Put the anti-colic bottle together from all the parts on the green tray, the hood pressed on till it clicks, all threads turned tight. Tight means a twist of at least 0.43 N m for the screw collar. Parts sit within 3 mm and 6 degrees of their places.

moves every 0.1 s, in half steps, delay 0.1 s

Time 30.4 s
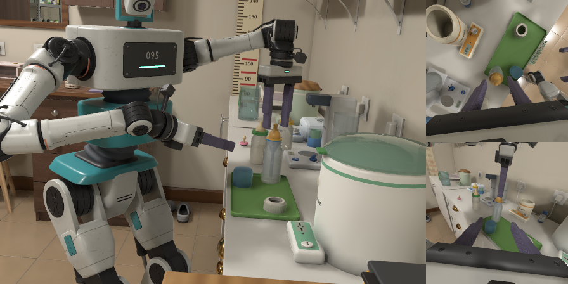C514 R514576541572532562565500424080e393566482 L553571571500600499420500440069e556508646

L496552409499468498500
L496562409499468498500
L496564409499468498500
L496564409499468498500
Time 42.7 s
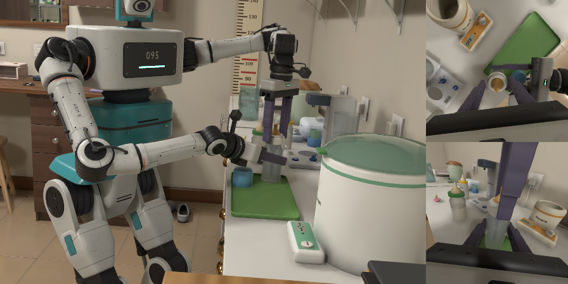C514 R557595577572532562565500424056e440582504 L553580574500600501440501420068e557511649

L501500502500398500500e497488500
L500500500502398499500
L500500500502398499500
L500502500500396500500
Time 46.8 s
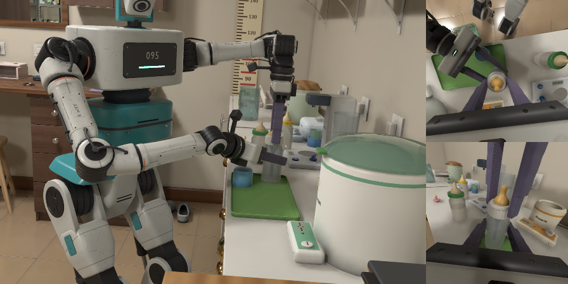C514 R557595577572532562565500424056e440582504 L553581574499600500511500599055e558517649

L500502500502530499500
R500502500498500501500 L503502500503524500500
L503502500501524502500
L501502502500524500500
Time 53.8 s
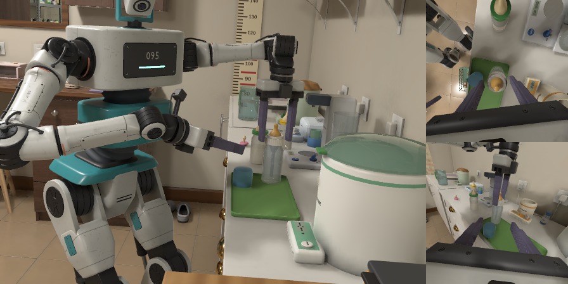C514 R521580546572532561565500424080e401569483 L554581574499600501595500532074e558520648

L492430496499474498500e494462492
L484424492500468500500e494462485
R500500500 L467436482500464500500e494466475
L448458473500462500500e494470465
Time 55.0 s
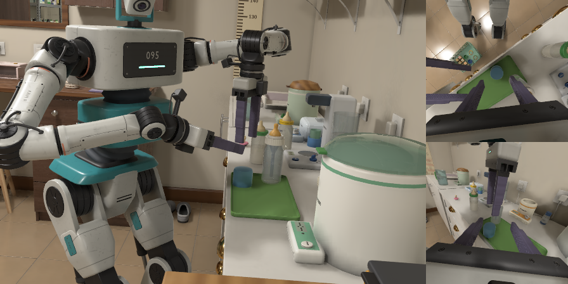C514 R521579546572532561565500424080e401569483 L532582564500600501546499589074e557513634

L500574500500474500500
L500552500500482500500
L500528503
L500508500497498500500
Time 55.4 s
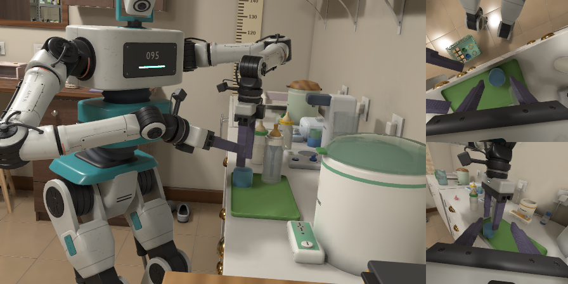C514 R521579546572532561565500424080e401569483 L532596564500600502529499596074e558519633

hold
L500498500500500500500
hold
hold
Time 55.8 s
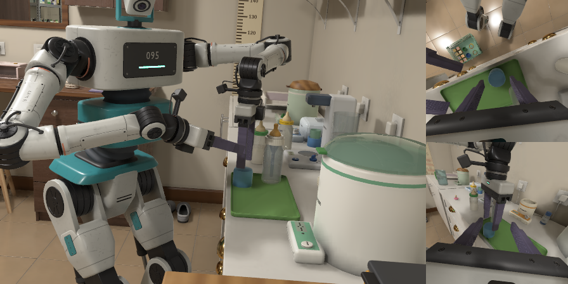C514 R521579546572532561565500424080e401569483 L532597564500600501529499596074e558520633

hold
L502514499500500500494
L502528499
L500534500497500500500
L500532500
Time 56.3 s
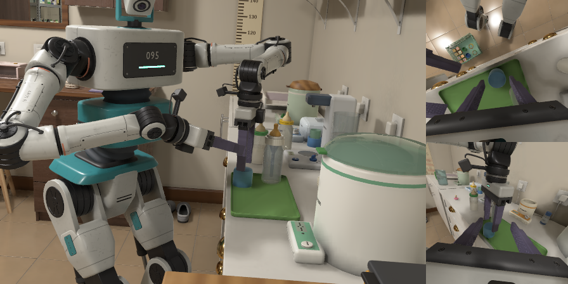C514 R521579546572532561565500424080e401569483 L532600564500600501529499596068e558521633

L500528500
L500522500
L500514500
L500506500500500500478
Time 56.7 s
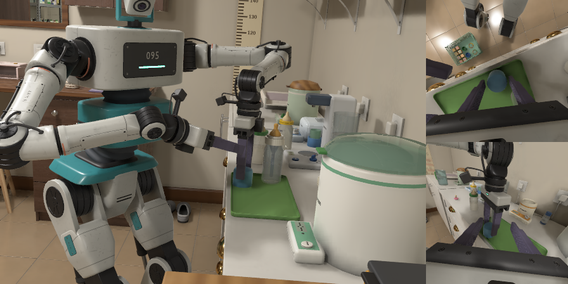C514 R521579546572532561565500424080e401569483 L532606564500600500529500596068e558525633

L500502500
hold
hold
hold
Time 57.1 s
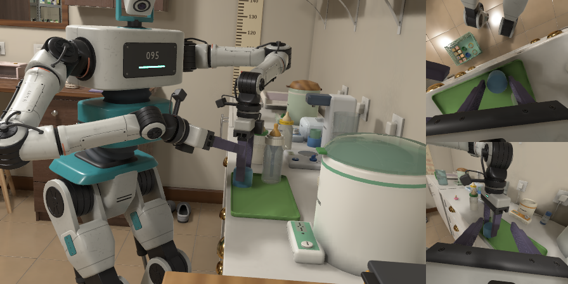C514 R521579546572532561565500424080e401569483 L532607564500600500529500596065e558525633

hold
hold
hold
L500474500
L500446500
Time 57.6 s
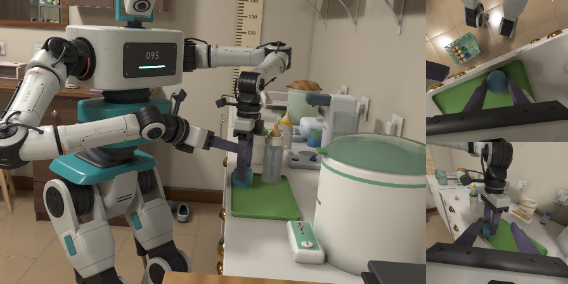C514 R521579546572532561565500424080e401569483 L532606564500600500529500596054e558525633

L500418500
L500402500
L500394500e491448501
L500392500e488444501
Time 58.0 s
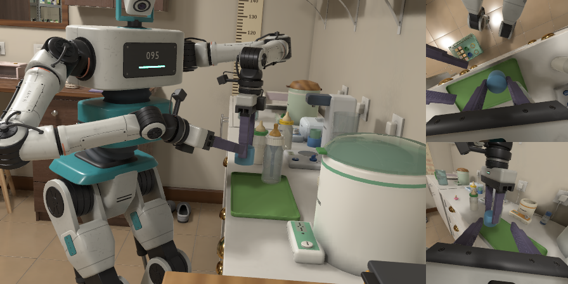C514 R521579546572532561565500424080e401569483 L532587564500600499529501596054e558518635

L506392501e487446502
L515398507e489458508
L540414521e492472520
L566436533
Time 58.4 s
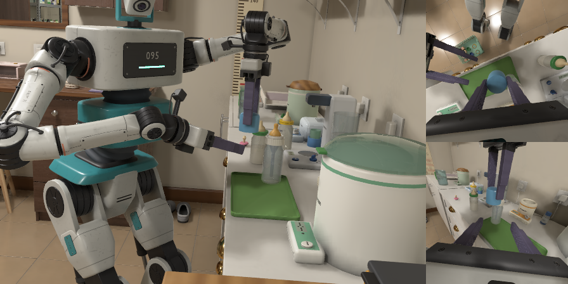C514 R521579546572532561565500424080e401569483 L534564565500600499529501596054e555507636

L582458542
L585478542502498499500
L561506530
L531528515
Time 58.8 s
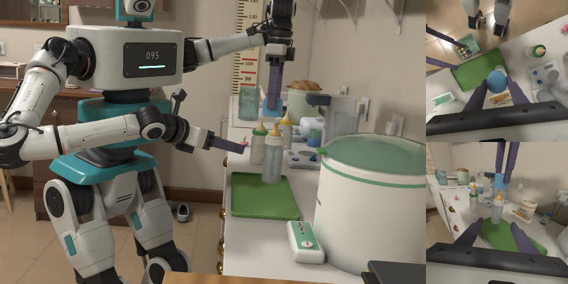C514 R521579546572532561565500424080e401569483 L551556573500600499528501596054e555506645

L512524506
hold
hold
L499500498
hold
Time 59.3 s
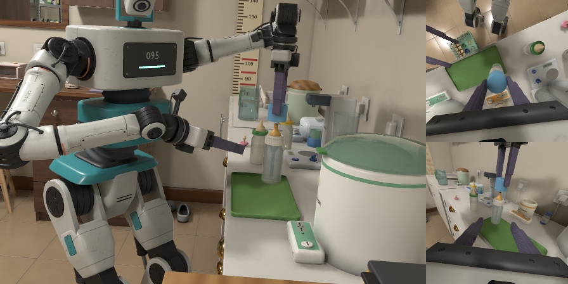C514 R521579546572532561565500424080e401569483 L554560574500600500528500596054e556509648

hold
hold
L500518500500502500500
L499536498
L500544500
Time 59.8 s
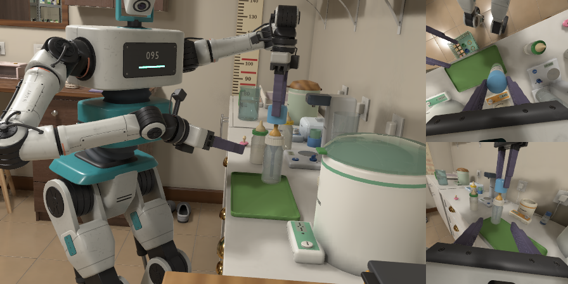C514 R521579546572532561565500424080e401569483 L554563574501600500529500596054e556509648

L500542500498500501500e502510506
L498534501
L500522500
L500516500
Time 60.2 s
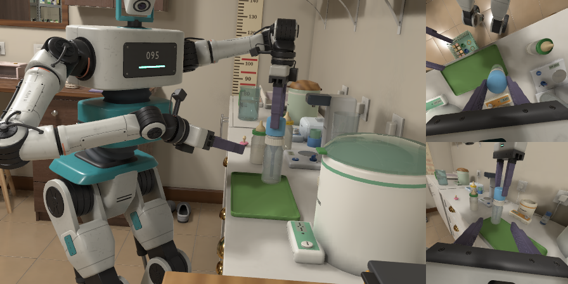C514 R521579546572532561565500424080e401569483 L554571574500600500529500596054e557512649

L500514500
L500514500
L500520500
L500524500
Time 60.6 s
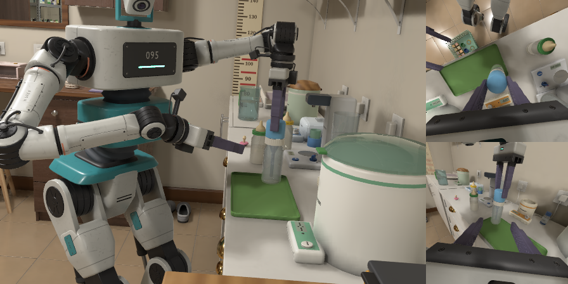C514 R521579546572532561565499424080e401569483 L554572574500600499529501596054e557513649

L500530500
hold
hold
L500516500
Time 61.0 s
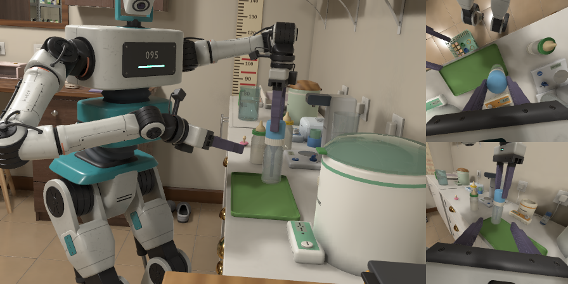C514 R520579547572532561565499424080e401569483 L554573574501600499529501596054e557513649

L500506500500502500522
L500504500
L500504500500500500500
hold
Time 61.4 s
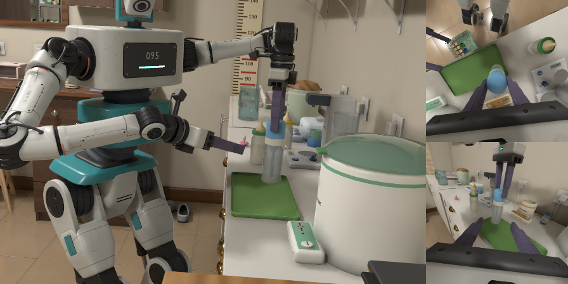C514 R521579546572532561565500424080e401569483 L554573574501600499529500596058e557513649

hold
hold
L498496501
L500472500
L500444500
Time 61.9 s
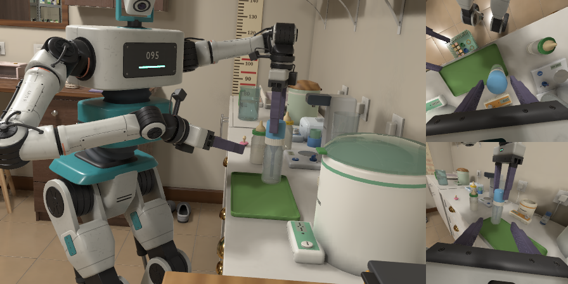C514 R521579546572532561565500424080e401569483 L554573574501600499529500596076e557513649

L500422500
L500412500
L500426500
L499448498
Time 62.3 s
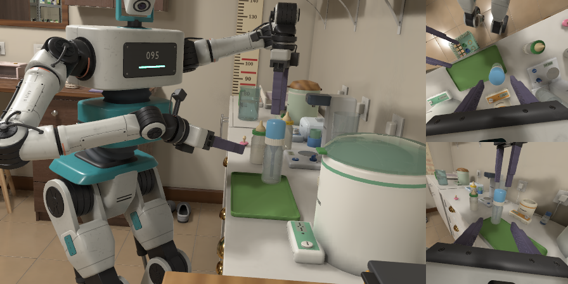C514 R521579546572532561565500424080e401569483 L554560574501600499529501596076e556508648

L500474500e494482495
L500492500
hold
hold
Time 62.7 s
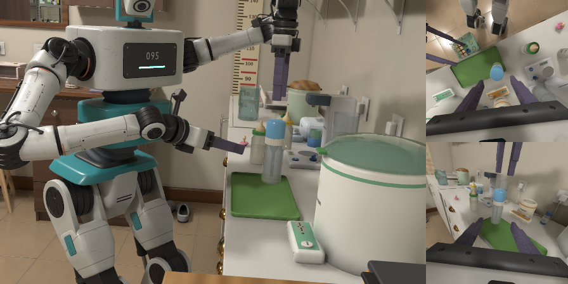C514 R521579546572532561565500424080e401569483 L554550574501600499529500596076e554504647

hold
hold
hold
hold
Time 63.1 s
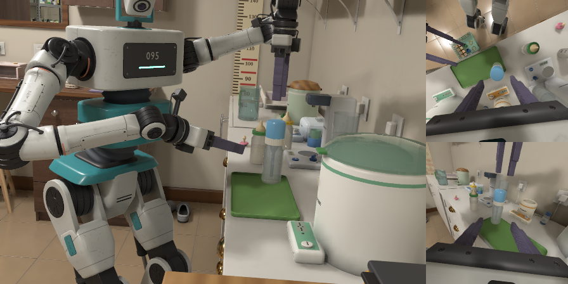C514 R521579546572532561565500424080e401569483 L554550574501600499529500596076e554504647

hold
hold
hold
hold
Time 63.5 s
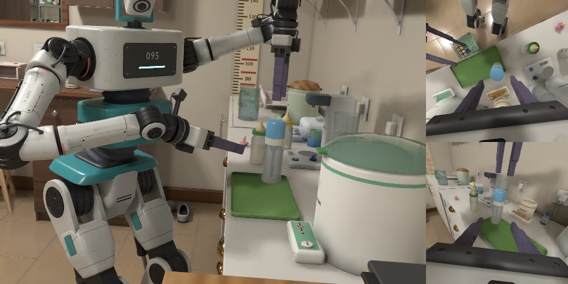C514 R521579546572532561565500424080e401569483 L554550574501600499529500596076e554504647

done
